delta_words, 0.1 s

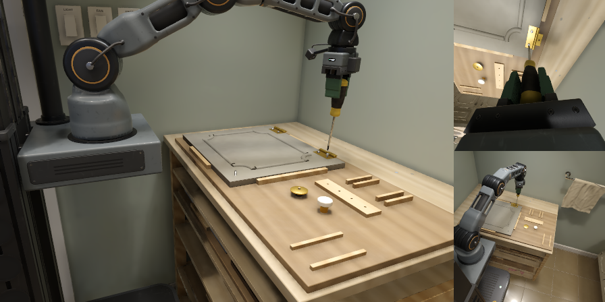R 297 143 889, -1 100 0, 69 1 72, 32. Base. Camera 362, 0 33 94, 100 -1 0

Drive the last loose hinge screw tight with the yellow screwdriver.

R right 1 down 8 near 1 tipaway 0 close 31 B500500500
